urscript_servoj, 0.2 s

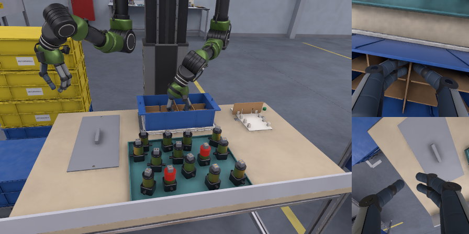R joints 31 -3 119 -42 -107 -111, 343 -460 222, 0 0 -100, 45 89 0, 21, tips 0 -20 146, 12 18 146, -12 18 146. L joints -35 -12 103 27 -70 124, 329 1 68, 0 11 -99, 5 -99 -11, 9, tips 0 14 145, 12 -12 147, -12 -12 146. Torso joints 844. Base. Camera 1145 -202 561, -83 19 -52, 19 98 5
servoj([0.5404, -0.0516, 2.0770, -0.7346, -1.8695, -1.9318]) # right
rq_move(212) # right
set_thumb([0.000, -0.020, 0.146]) # right
set_index([0.012, 0.018, 0.146]) # right
set_middle([-0.012, 0.018, 0.146]) # right
servoj([-0.6189, -0.2121, 1.7958, 0.4744, -1.2284, 2.1625]) # left
rq_move(237) # left
set_thumb([0.000, 0.014, 0.145]) # left
set_index([0.012, -0.012, 0.147]) # left
set_middle([-0.012, -0.012, 0.146]) # left
set_torso([0.844])
set_base([0.000, 0.000, 0.0000])

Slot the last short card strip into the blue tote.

rq_move(211) # right
set_thumb([0.000, -0.020, 0.145]) # right
set_index([0.012, 0.018, 0.147]) # right
set_middle([-0.012, 0.018, 0.147]) # right
rq_move(230) # left
set_thumb([0.000, 0.015, 0.145]) # left
set_index([0.012, -0.014, 0.147]) # left
set_middle([-0.012, -0.014, 0.146]) # left
set_base([0.000, 0.000, -0.0002])
